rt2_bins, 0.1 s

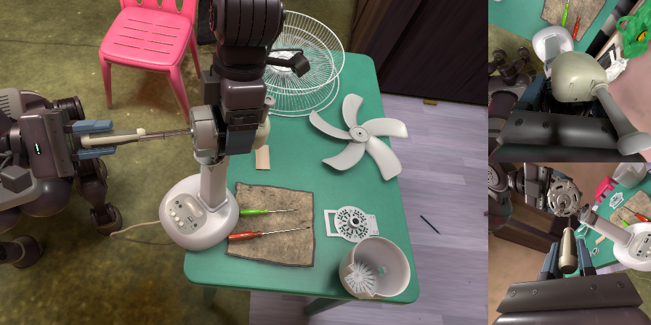R 457 335 1024, 22 98 -4, 62 -17 -76, 25. L 531 515 1053, 20 -12 -97, 96 -19 22, 74. Camera 788 368 1447, -42 30 -86, 43 90 10

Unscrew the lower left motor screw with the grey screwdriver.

0 128 128 128 128 128 128 255 128 128 128 128 128 128 79
